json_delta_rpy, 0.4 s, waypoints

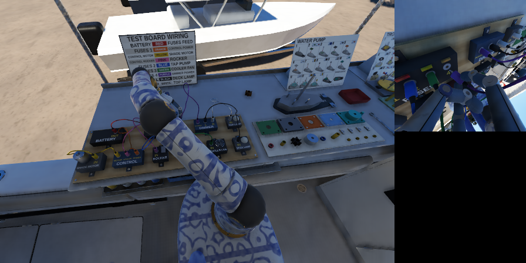R 485 172 89, -39 -51 -77, -46 -61 64, 19, tips 0 28 101, 12 2 144, -12 2 145. Base. Head -8 55. Camera 11 141 649, 57 -8 -82, -14 -99 0

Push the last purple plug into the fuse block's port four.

{"arm": {"position": {"x": 2.2, "y": 1.1, "z": -13.8}, "rotation": {"roll": 0.0, "pitch": 0.2, "yaw": -0.2}, "grip": 0.11, "index": {"index_x": -21.8, "index_y": -1.1, "index_z": -12.1}, "middle": {"middle_x": 22.0, "middle_y": -2.2, "middle_z": -12.1}}, "base": {"forward": 0.0, "left": -0.2, "turn_left": 0.0}, "head": {"pan": 0.0, "tilt": -0.2}}
